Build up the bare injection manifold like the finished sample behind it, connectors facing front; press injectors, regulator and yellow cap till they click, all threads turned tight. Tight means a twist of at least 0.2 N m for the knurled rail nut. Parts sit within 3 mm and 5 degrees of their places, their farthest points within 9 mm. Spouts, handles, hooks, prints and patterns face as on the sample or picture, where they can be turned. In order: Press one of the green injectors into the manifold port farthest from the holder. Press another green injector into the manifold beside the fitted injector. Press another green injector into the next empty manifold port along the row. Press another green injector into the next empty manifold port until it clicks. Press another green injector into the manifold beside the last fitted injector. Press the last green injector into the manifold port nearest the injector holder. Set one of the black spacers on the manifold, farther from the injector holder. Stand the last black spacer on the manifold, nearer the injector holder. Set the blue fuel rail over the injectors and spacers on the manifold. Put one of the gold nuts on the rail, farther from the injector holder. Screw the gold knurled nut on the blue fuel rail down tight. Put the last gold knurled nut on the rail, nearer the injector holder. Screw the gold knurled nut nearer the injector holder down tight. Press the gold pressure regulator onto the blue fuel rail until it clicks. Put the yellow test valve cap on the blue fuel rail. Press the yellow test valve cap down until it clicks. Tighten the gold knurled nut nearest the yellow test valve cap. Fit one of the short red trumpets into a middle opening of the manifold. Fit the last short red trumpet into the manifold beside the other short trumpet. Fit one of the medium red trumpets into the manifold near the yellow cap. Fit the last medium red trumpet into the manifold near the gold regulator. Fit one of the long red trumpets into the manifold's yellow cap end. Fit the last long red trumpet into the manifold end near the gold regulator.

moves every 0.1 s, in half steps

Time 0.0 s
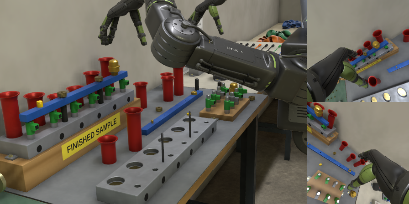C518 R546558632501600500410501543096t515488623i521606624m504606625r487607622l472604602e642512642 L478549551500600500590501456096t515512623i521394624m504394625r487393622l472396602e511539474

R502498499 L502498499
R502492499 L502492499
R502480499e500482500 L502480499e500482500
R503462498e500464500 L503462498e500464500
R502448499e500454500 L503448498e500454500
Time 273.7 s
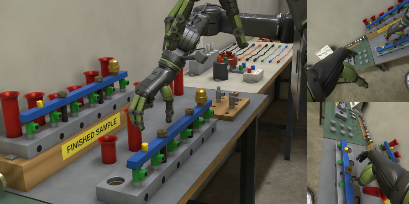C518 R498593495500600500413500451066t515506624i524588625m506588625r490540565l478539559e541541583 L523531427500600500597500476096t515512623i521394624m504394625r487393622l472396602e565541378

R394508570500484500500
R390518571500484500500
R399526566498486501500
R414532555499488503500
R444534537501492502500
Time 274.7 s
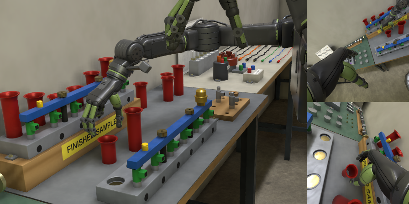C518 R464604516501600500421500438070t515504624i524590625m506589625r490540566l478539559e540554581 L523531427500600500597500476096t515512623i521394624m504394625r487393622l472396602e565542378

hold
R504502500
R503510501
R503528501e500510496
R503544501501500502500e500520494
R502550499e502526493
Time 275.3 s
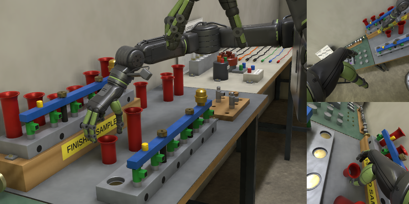C518 R464610515500600500421500438070t515504624i524590625m506589625r490540566l478539559e540556580 L523531427500600500597500476096t515512623i521394624m504394625r487393622l472396602e565541378

R503548501t500505500i500494500m500495500e498524490
R503530501
R503512501t500505500i500494500m500495500
R503504501t500505500i500494500m500495500
Ri500495500m500495500
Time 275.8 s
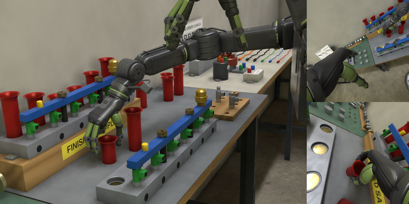C518 R464618515500600500421500438057t515510624i524582625m506583625r490540566l478539559e540560579 L523531427500600500597500476096t515512623i521394624m504394625r487393622l472396602e565541378

Rt500504500i500495500m500495500
Rt500504500i500495500m500495500
Rt500504500i500495500m500495500
Rt500504500i500495500m500495500
Rt500504500i500496500m500495500
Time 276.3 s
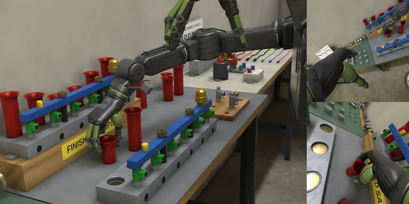C518 R464618515500600500421500438043t515516624i524574625m506575625r490540566l478539559e540560579 L523531427500600500597500476096t515512623i521394624m504394625r487393622l472396602e565541378

Rt500504500i500496500m500495500
Rt500504500i500496500m500495500
Rt500499500i500496500m500499500
Rt500502500i499500500m500499500
Rt500507499i500499500m500497499r500500499l501500499
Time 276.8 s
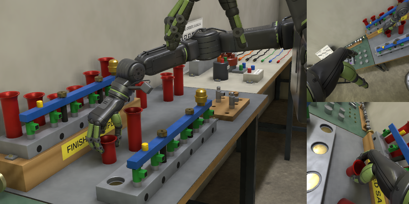C518 R464618515500600500421500438038t515517625i524569625m506571626r490540566l478539559e540560579 L523531427500600500597500476096t515512623i521394624m504394625r487393622l472396602e565542378

Rt501513498i500497499m500495498r500500497l501500497
Rt501513498i500495499m500494498
R503496501i499494499m500493498r500500497l501500497
R503494501r500500497
R503486501r500500497l500500498
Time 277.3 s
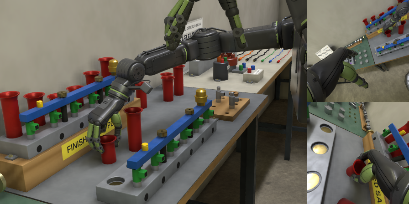C518 R464618515500600500421500438035t515520624i524570625m507571625r490540562l479539556e540560579 L522531427500600500597500476096t515512623i521394624m504394625r487393622l472396602e565542378

R507470502500498500500r500500497l500500498
R516452498498494501500
R544438491498484501500r500501497l500501498
R571434485499474503500
R593446480497466503500e519478553
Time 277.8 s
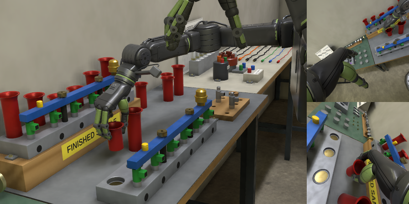C518 R472606513499600499429499430035t515520624i524570625m507570625r491540558l479540552e542555586 L522531427500600500597500476096t515512623i521394624m504394625r487393622l472396602e565541378

R603460479496462501500r499501499l500501499e519486548
R597480479498468501500e517494538
R581498481498478501500e512502525
R551512488497488499500r500502499l500501499
R526522496
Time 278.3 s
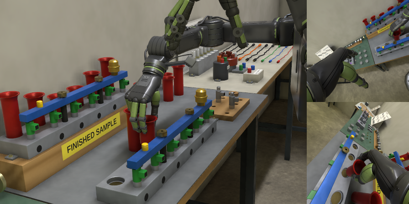C518 R493602508498600497447496415035t515520624i524569625m507570625r490542557l478541551e546553596 L523531427500600500597500476096t515512623i521394624m504394625r487393622l472396602e565541378

R511518500
R504508500
hold
hold
hold
R503500501
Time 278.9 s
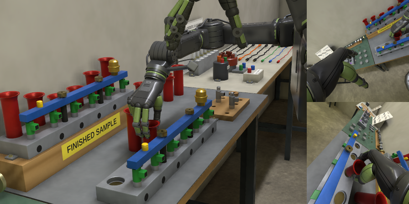C518 R494605508499600496448496415035t515520624i524569625m507570625r490543556l478542551e547555596 L523531427500600500597500476096t515512623i521394624m504394625r487393622l472396602e565541378

R505506502
R505516502501500502500
R503522503
R503524501
R503520501
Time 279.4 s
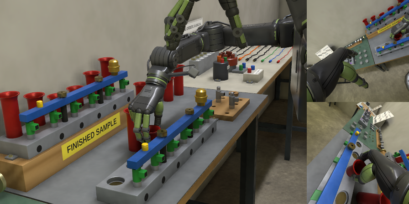C518 R495609508498600497448496415035t515520624i524570625m507570625r490543556l478542551e547558596 L523531427500600500597500476096t515512623i521394624m504394625r487393622l472396602e565541378

R503510501
R503502501
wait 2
Rt500506499i500497499m500496499
R503498501t501500500i500499500m500499500
Rt500498500i500502500m500502500
Rt500496500i500505500m500504500
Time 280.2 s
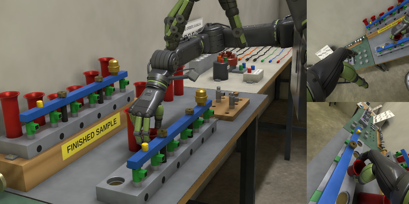C518 R495611508498600497448496415038t515518624i524570625m507571626r490543556l478542551e547559596 L522531427500600500597500476096t515512623i521394624m504394625r487393622l472396602e565542378

Rt500490500i500513500m500512500r500499502l500499501
Rt500486500i500517500m500516500r500497503l501497503
Rt500491500r500498506l500499504
Ri500506500r500499504l500499503
Rl500501504
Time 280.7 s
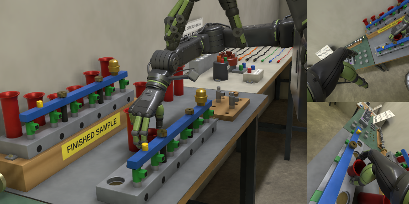C518 R495611508498600497448496415068t515505624i524588626m507588626r490540561l478540555e547559596 L523531427500600500597500476096t515512623i521394624m504394625r487393622l472396602e565542378

Rr500500502l501499504
Rr500500502l501499504
Rr500500502
Rr500500502
Rr500500502
R503496501
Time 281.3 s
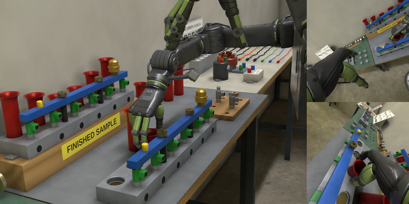C518 R495611508498600497448496415068t515505624i524589626m507588626r490540565l479539560e547559596 L523531427500600500597500476096t515512623i521394624m504394625r487393622l472396602e565541378

R503492501
R503484501
R501466502
R502446506t500499500i500501500m500501500
R505434517
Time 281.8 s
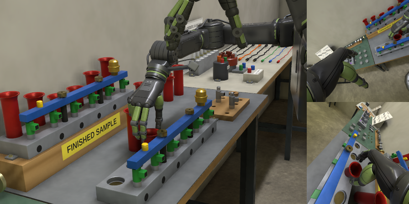C518 R495603509498600497448496415069t515505624i524589626m507589626r490540566l479539560e547555597 L522531427500600500597500476096t515512623i521394624m504394625r487393622l472396602e565541378

R506432538500502500500e513460527
R507442572500508500500
R511456603499514498500
R513472620497518499500
R513482626499524498500e565494573
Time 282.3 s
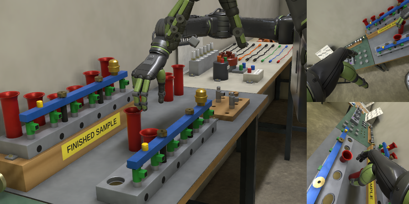C518 R497591532498600496438496421070t515504624i524590626m507589626r490540566l479539560e557549611 L523531427500600500597500476096t515512623i521394624m504394625r487393622l472396602e565542378

R512488624499530496500e569488567
R512490622499534496500
R512492622499538496500
R512492624497540497500
R510492625497544497500
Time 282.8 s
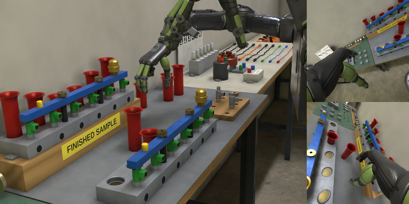C518 R499589565499600494415496447070t515504624i524590626m507589626r490540566l479539560e577548628 L523531427500600500597500476096t515512623i521394624m504394625r487393622l472396602e565542378

R512492622496546495500e572494536
R513492620497548497500e565494528
R511492620497548497500e561496523
R512494618497550497500e557500519
R512492618495552498500e551498514
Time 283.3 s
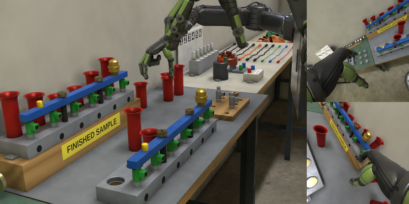C518 R501588597499600491401498490070t515504624i524590626m507589626r490540566l479539560e594547635 L523531427500600500597500476096t515512623i521394624m504394625r487393622l472396602e566541378

R511492616496550500500e547496511
R511490616496550500500
R512492618496552500500
R512492618496552500500
R512492618496550501500
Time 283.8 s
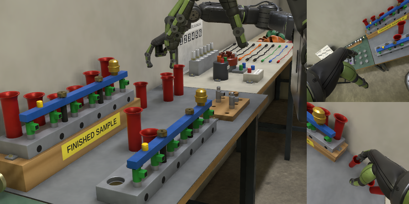C518 R503586629494599487407499537070t515504624i524590626m507589626r490540566l479539560e604547637 L523531427500600500597500476096t515512623i521394624m504394625r487393622l472396602e565542378

R512492618496548501500
R512492618496546501500
R513494620496544501500
R513496620499542503500e493494498
R511498620499540503500e486492497
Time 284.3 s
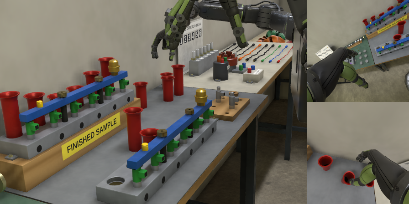C518 R506585661487598488430500572070t515504624i524590626m507589626r490540566l479539560e606547638 L523531428500600500597500476096t515512623i521394624m504394625r487393622l472396602e565542378

R511504620499536503500
R512514622499532503500
R512526618499526503500
R510540612501520502500
R507556588503514501500
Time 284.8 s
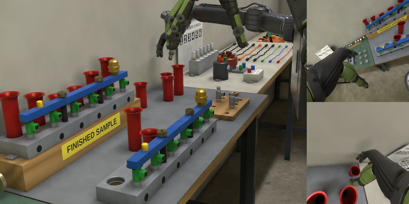C518 R508592693483598489450501587070t515504624i524590626m507589626r490540566l479539560e595549635 L523531428500600500597500476096t515512623i521394624m504394625r487393622l472396602e565542378

R504564559503508501500
R504556531503504501500
R503540512
R501522502
R499510498500500500500
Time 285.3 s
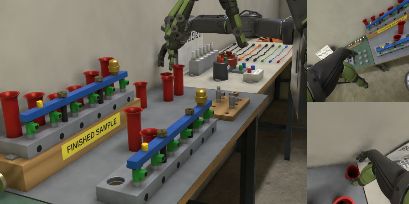C518 R508604699482598490452500588070t515504624i524590626m507589626r490540566l479539560e588554633 L523531428500600500597500476096t515512623i521394624m504394625r487393622l472396602e565542378

hold
hold
hold
hold
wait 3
R501496497
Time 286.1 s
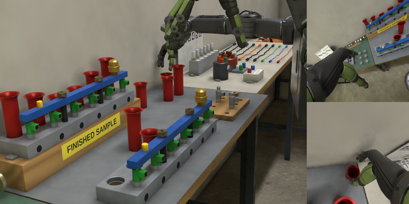C518 R508604699482598490453500588070t515504624i524590626m507589626r490540566l479539560e587554633 L523531428500600500597500476096t515512623i521394624m504394625r487393622l472396602e565542378

hold
hold
hold
R504502499
R504508499
R504526499
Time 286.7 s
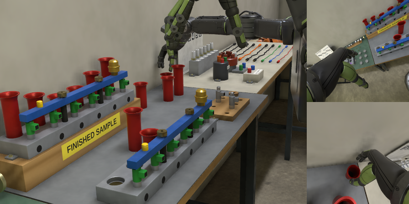C518 R508606699482598490453500588070t515504624i524590626m507589626r490540566l479539560e587555633 L523531428500600500597500476096t515512623i521394624m504394625r487393622l472396602e565542378

R504544499
R502552499
R502546499t500505500i500496500m500495500
R502532499
R502514499t500505500i500496500m500495500
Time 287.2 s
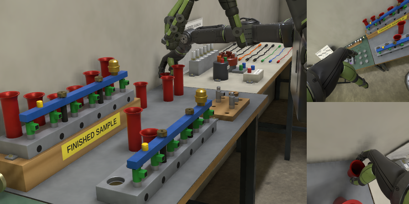C518 R509618699482598490453500588062t515508624i524586626m507585626r490540566l479539560e586560631 L523531428500600500597500476096t515512623i521394624m504394625r487393622l472396602e565542378

Rt500504500i500496500m500495500
Rt500504500i500496500m500495500
Rt500504500i500496500m500495500
Rt500504500i500495500m500495500
Rt500504500i500495500m500494500
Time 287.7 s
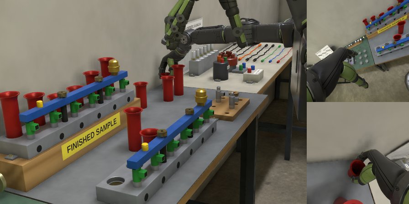C518 R508618699482598490453500588049t515514624i524579626m507577626r490540566l479539560e585560631 L523531428500600500597500476096t515512623i521394624m504394625r487393622l472396602e565542378

Rt500504500i500495500m500494500
Rt500504500i500494500m500494500
Rt500504500i500494500m500494500
Rt500504500i500494500m500494500
Rt500499500i500494500m500500499
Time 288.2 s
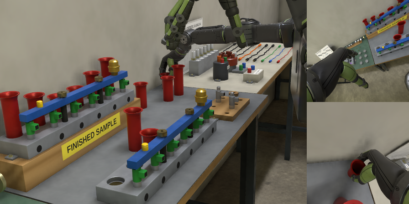C518 R508618699482598490453500588038t515517625i524571626m507570626r490540566l479539560e585560631 L523531428500600500597500476096t515512623i521394624m504394625r487393622l472396602e565542378

Rt500502500i500499500m500498499
Rt500508499i499498499m500496498r500500499l500500499
Rt501513498i499497499m500494499r500500497l501500497
Rt501513498i499495499m499494498
Rm499493498r500500497l501501497
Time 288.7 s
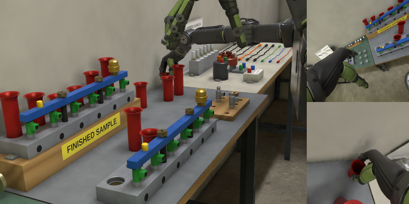C518 R508618699482598490453500588036t515519624i523570625m506570625r490540563l479539557e585560631 L523531428500600500597500476096t515512623i521394624m504394625r487393622l472396602e565542378

R502492499r500500497l501500497
R502484499l500500498
R501464497t500511498r500500497l500500498
R498442490e517468510
R492418475500496500500r500501497l500501498e527456513
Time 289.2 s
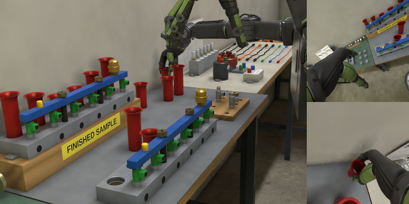C518 R508611698482598490453500588036t515519624i523570625m506569625r490540559l479539554e587557633 L523531428500600500597500476096t515512623i521394624m504394625r487393622l472396602e565542378

R485404452500490500500
R481408426500486500500
R480420405500482500500r499501499l500501499
R478438390500476500500
R480454383500472500500
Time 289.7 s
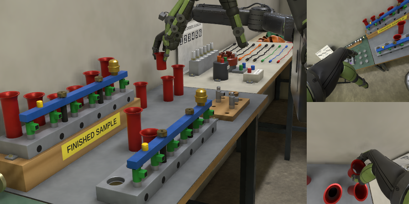C518 R503589675484598488438499579036t515519624i523570625m506569625r490541557l478541552e598549636 L523531428500600500597500476096t515512623i521394624m504394625r487393622l472396602e565542378

R481468381498468501500r500502499l500501499
R484478377498466501500e520494503
R485486375500462500500e513492501
R487488374501460502500e507496502
R490494375499460503500
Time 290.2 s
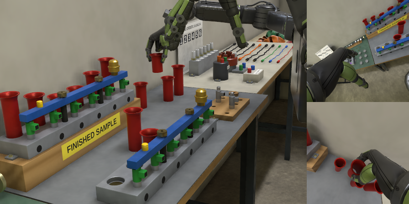C518 R499584642487598484416498555036t515519624i523570625m506569625r490543556l478542551e602547637 L523531428500600500597500476096t515512623i521394624m504394625r487393622l472396602e565542378

R491498374498458501500
R491500374498456501500
R494500376500456500500e483498496
R497502379501458502500e479498495
R499502376499458503500e474496493
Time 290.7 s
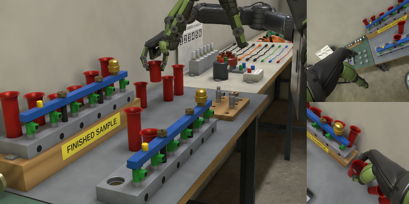C518 R498585609494598481402497518036t515519624i523570625m506569625r490543556l478542551e599547636 L523531427500600500597500476096t515512623i521394624m504394625r487393622l472396602e565542378

R499504378498458501500
R501502377498460501500
R504504378498462501500
R504502378499462503500
R506504377501464502500t499511498
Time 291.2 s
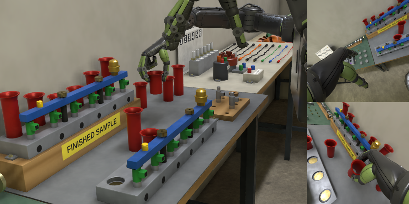C518 R498587575500598479402496481036t515519624i523570625m506569625r490543556l478542551e588548633 L523531427500600500597500476096t515512623i521394624m504394625r487393622l472396602e565542378

R509504376500468500500e440498472
R511508375498472501500e441494470
R514512376499474503500
R516522378499478503500
R517532386498482501500
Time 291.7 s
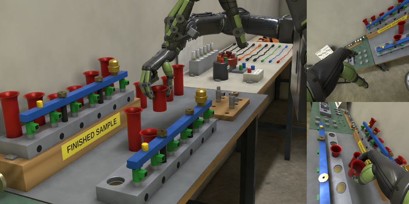C518 R502591542504598479409495458036t514519624i523570625m506569625r490543556l478542551e571549624 L523531427500600500597500476096t515512623i521394624m504394625r487393622l472396602e565542378

R517546405500488500500
R516552427500492500500
R511546457498496501500
R508538482
R506522498
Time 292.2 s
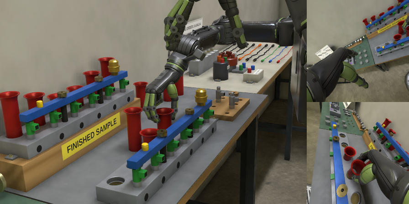C518 R504603528506598479412495454036t514519624i523570625m506569625r490543556l478542551e562555617 L522531427500600500597500476096t515512623i521394624m504394625r487393622l472396602e565542378

R503508503
hold
hold
R503498501
hold
R503498501
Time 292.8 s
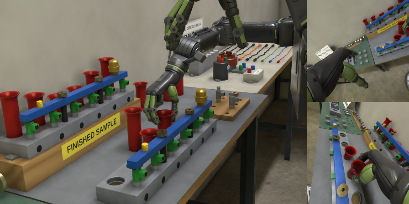C518 R504604528506598479412495454036t514519624i523570625m506569625r490543556l478542551e562556617 L522531427500600500597500476096t515512623i521394624m504394625r487393622l472396602e565542378

R503500501
R503506503501500502500
R505516502
R505524502
R503522501t501511499e499508498
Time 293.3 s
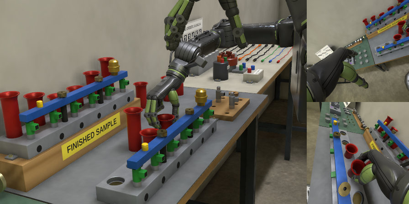C518 R505608528505598480412495454036t514519624i523570625m506569625r490543556l478542551e563558617 L523531427500600500597500476096t515512623i521394624m504394625r487393622l472396602e565542378

R503518501e499504498
R503512501
hold
hold
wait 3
R503498503
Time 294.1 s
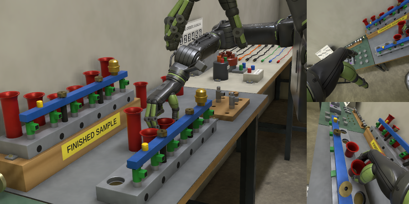C518 R505611528505598479412495454036t514519624i523570625m506569625r490543556l478542551e563559616 L522531427500600500597500476096t515512623i521394624m504394625r487393622l472396602e565542378

R504498505
hold
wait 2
Rt500505500i500498500m500496499
Rt500499500i500499500m500499500
R503496501t500498500i500502500m500502500
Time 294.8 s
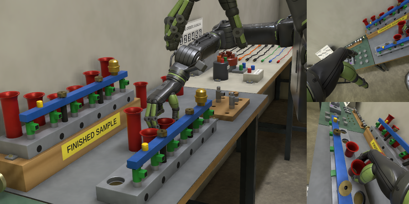C518 R505611529505598479412494454038t514517625i524571626m506571626r490543556l478542551e563559617 L522531427500600500597500476096t515512623i521394624m504394625r487393622l472396602e565542378

Rt500496500i500504500m500504500
Rt500491500i500512500m500513500r500499502l500499501
Rt501486500i500517500m500517500r500497504l501497503
Rt501491500i500512500r500499505l500499504
Rm500505500r500499503l500499503
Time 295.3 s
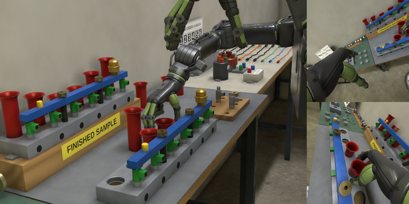C518 R505610529505598479412495454068t515505625i524588626m506588626r490541560l478540554e563559617 L523531427500600500597500476096t515512623i521394624m504394625r487393622l472396602e565542378

Rr500500502l500501504
Rt500501500r500500502
Rr500500502
Rr500500502l500500501
Rr500500502
Rr500500502
Rr500500502l501499501
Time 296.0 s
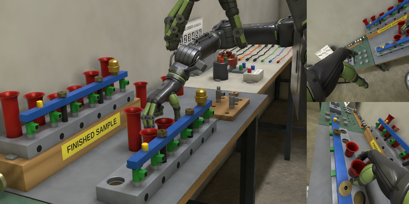C518 R505610529505598480412495454068t515505625i524588626m506588626r490541565l478540558e563559617 L523531427500600500597500476096t515512623i521394624m504394625r487393622l472396602e565542378

R503494501
R503486501r500499501
R503466501l500499501
R502444506t500499500i500501500m500501500
R499422520501498502500
